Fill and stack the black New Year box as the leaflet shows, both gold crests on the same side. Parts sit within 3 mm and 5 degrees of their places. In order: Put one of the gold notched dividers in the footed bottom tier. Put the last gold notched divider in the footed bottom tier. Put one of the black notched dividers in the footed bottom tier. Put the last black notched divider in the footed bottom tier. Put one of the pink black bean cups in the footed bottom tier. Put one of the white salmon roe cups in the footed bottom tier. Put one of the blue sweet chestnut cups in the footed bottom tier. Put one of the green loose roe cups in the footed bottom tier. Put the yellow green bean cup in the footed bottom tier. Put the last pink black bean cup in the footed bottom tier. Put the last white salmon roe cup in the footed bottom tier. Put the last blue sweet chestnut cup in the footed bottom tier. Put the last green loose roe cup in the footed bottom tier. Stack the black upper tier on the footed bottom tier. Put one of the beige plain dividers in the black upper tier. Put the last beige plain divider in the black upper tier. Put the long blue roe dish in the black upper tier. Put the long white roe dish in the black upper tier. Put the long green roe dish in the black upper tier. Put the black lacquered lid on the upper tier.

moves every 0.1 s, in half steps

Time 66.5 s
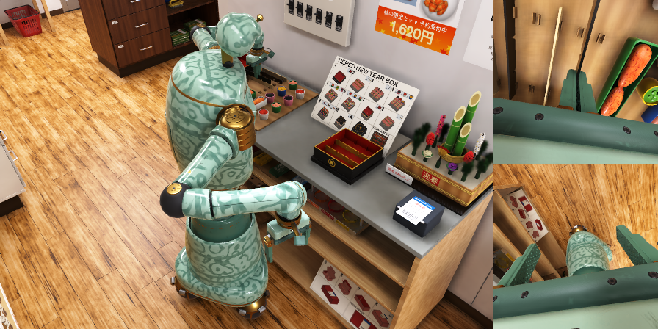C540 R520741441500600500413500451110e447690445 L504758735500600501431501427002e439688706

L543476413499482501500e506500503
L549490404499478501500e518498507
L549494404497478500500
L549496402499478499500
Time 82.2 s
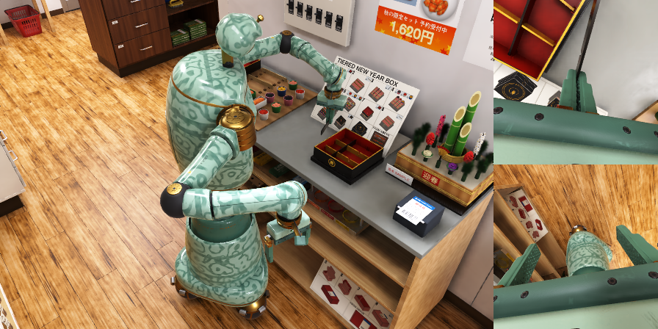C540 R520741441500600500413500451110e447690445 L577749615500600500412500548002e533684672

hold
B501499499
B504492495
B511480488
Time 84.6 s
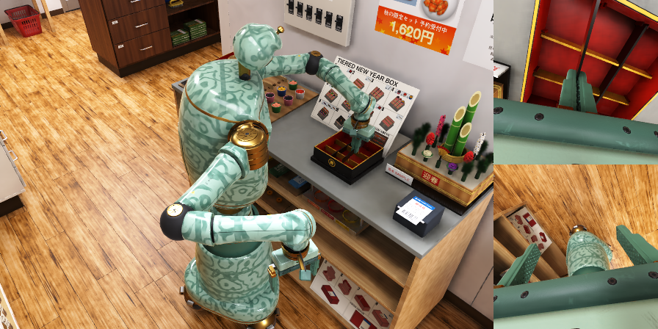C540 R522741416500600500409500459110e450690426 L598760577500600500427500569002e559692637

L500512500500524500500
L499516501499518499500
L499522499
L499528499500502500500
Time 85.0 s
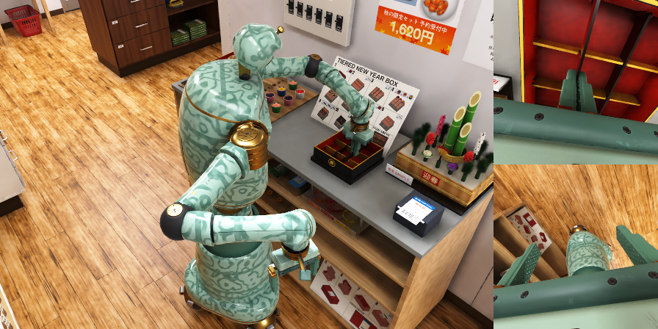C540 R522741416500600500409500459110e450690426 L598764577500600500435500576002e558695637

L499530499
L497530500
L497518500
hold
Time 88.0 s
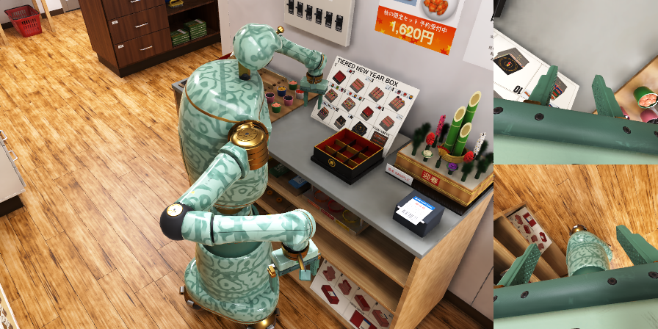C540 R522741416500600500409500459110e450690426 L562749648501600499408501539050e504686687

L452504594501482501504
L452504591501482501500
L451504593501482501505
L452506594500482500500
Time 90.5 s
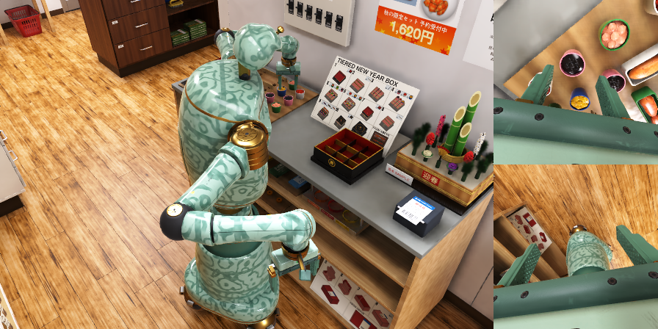C540 R522741416500600500409500459110e450690426 L539753692500600500401500511061e468686687

L506562503
L506564503
L501552501
L500534500
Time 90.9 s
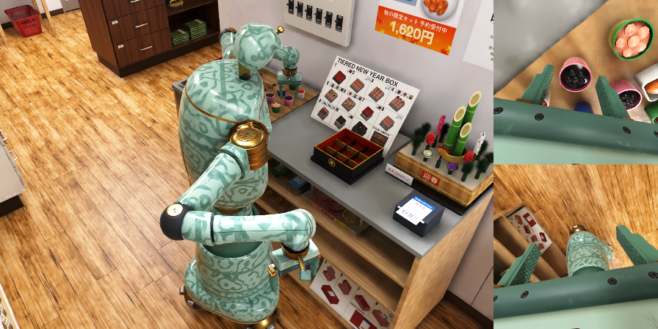C540 R522741416500600500409500459110e450690426 L540766693499600500401499511061e473686688

L499516501
hold
hold
L500500500500500497480
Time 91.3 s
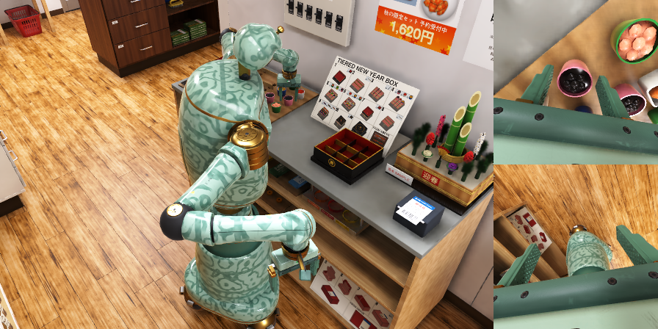C540 R522741416500600500409500459110e450690426 L540769693500600500401500511061e473686688

hold
L499500499500500500500
hold
L500500500500500500495
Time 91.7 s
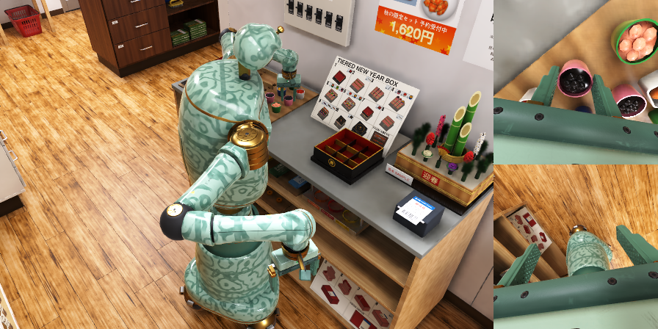C540 R522741416500600500409500459110e450690426 L540769693501600500401501511046e473686688

hold
hold
L501474499
L506450492
L519442468
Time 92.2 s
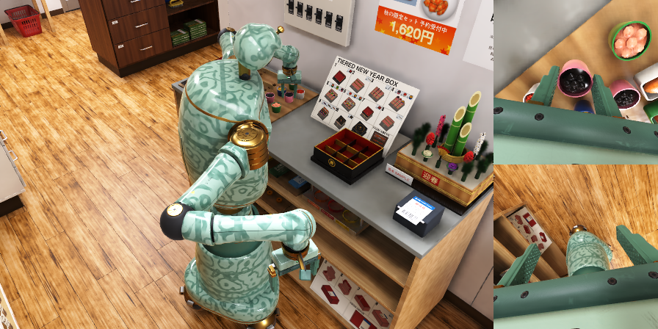C540 R522741416500600500409500459110e450690426 L541763692501600500401501511046e471686688

L533446442
L546464424500500503500
L552482416
L553490414
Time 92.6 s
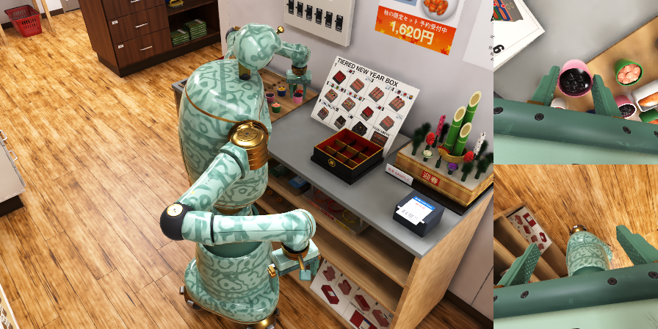C540 R522741416500600500409500459110e450690426 L550755677500600500401500510046e480685689

L553490411
L552490413
L553490414e581494494
L553490414
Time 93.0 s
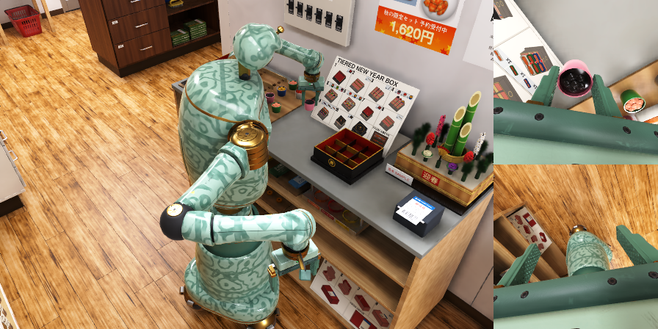C540 R522741416500600500409500459110e450690426 L563753656500600500401500510046e497686688

L553488414500498500500
L552490413
L553490411
L553490414
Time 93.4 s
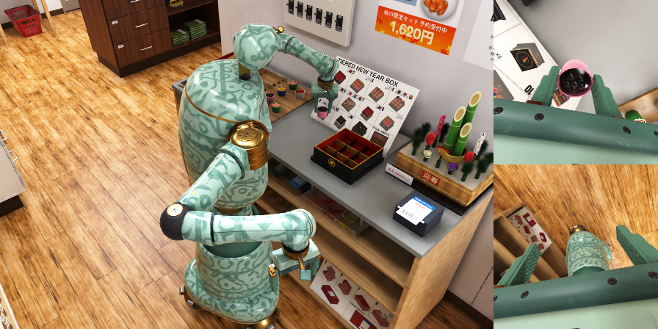C540 R522741416500600500409500459110e450690426 L575751636499600500400499509046e517684682

L553490414
L552488413
L553488414
L553490414500498497500
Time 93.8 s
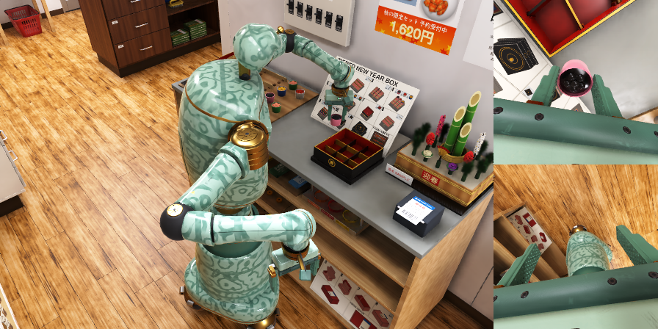C540 R522741416500600500409500459110e450690426 L585749620499600500400499509046e535683671

L550490417
L542492434e551488444
L532492452
L516494476
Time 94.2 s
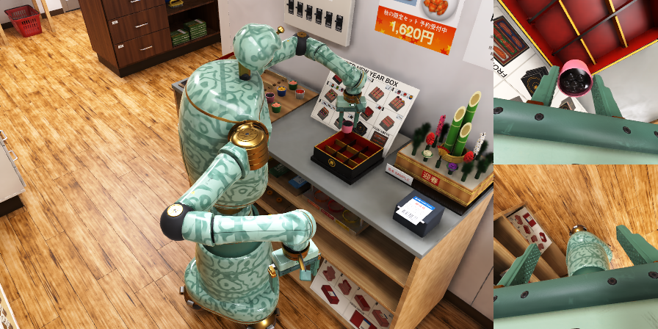C540 R522741416500600500409500459110e450690426 L594748605500600500400500508046e547681659

hold
hold
L499500501
hold
hold
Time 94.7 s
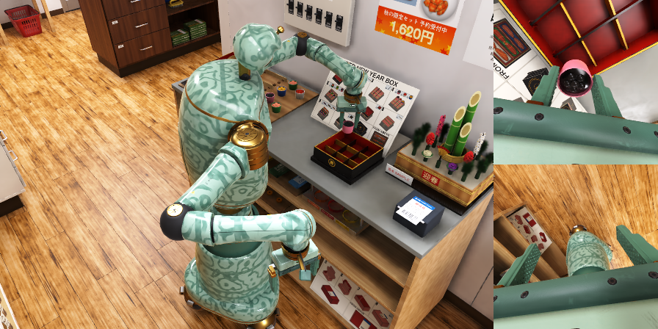C540 R522741416500600500409500459110e450690426 L595748604501600500400501508046e548681658

L499518501
L499538501
L499550501
L500550500
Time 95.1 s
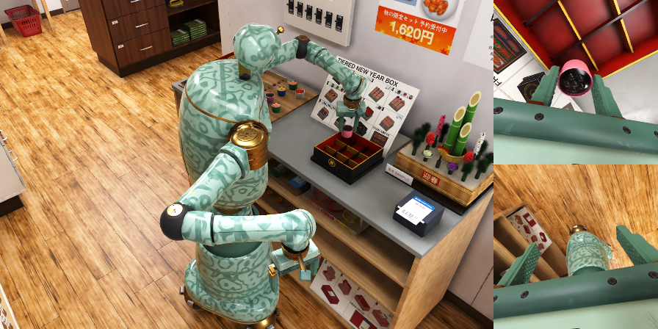C540 R522741416500600500409500459110e450690426 L595755604500600500400500509046e548685658

L500544500500500500500
L500534500
L499526501
L499520501
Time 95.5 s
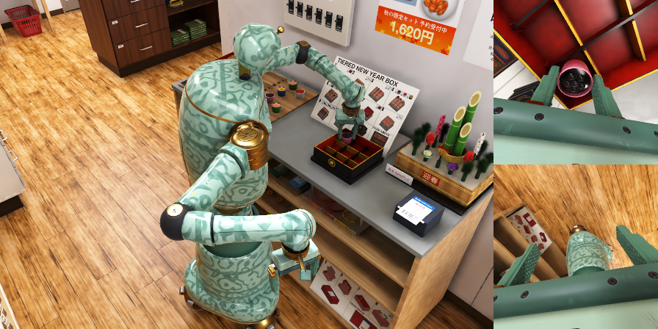C540 R522741416500600500409500459110e450690426 L595763604500600500400500509046e548690657

hold
L500504500
hold
hold
L500504500500500500510
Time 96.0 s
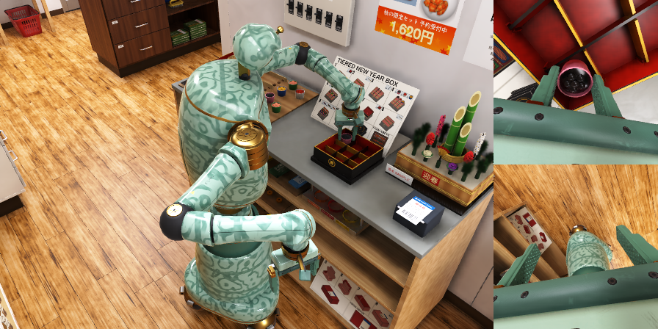C540 R522741416500600500409500459110e450690426 L595764604500600500400500509046e548691657

L500504500500500500505
hold
hold
hold
hold
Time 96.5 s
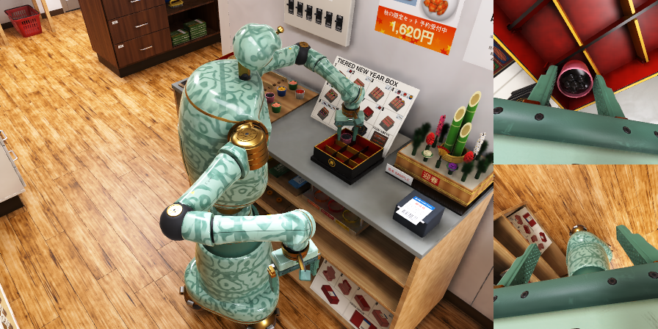C540 R522741416500600500409500459110e450690426 L595764604501600500400501509051e548691657

L500478500
L497450503
L484430515
L467426532499500501503
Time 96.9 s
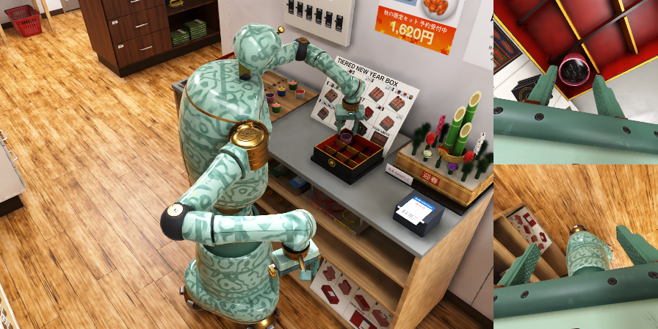C540 R522741415500600500409500459110e450690426 L594755605501600500400501509051e547686659

L449450553
L434480570
L430498580
L431500584501502501500
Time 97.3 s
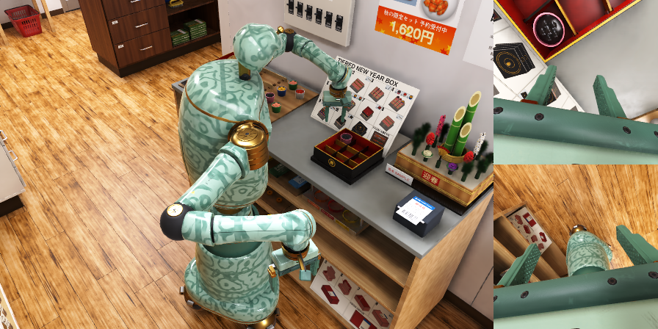C540 R522741416500600500409500459110e450690426 L581749619501600499400501509054e533683673

L437502587
L442502590501500501504
L448502593
L451502596
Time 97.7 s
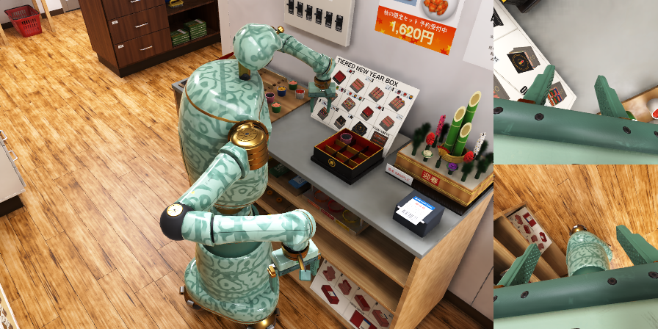C540 R522741416500600500409500459110e450690426 L569749639501600500400501509058e513684684

L458504597499502501500
L465504599500502500503
L469502600
L472500603501500501500
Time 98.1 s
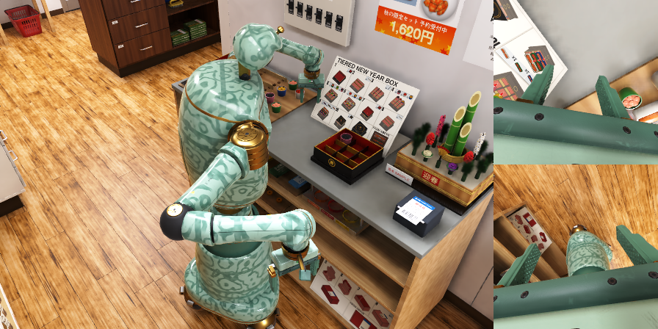C540 R522741416500600500409500459110e450690426 L561750660501600500401501510061e494685689

L478502603
L483502603
L489502603
L493502605501502499504
